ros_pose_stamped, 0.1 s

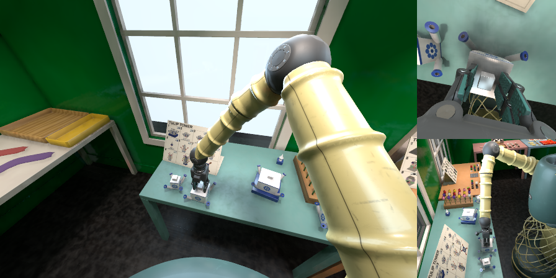R 584 195 93, 0 0 -100, -4 -100 0, 48. Base. Camera 134 23 792, 76 21 -61, 27 -96 0
pose: {position: {x: 0.5837, y: 0.1950, z: 0.0928}, orientation: {x: -1.000, y: 0.020, z: 0.001, w: 0.002}}
gripper: {position: 0.0477}
base: {forward: 0.0000, left: 0.0000, turn_left: 0.000}

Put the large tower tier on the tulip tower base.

pose: {position: {x: 0.5831, y: 0.1959, z: 0.0887}, orientation: {x: -1.000, y: 0.020, z: 0.000, w: 0.002}}
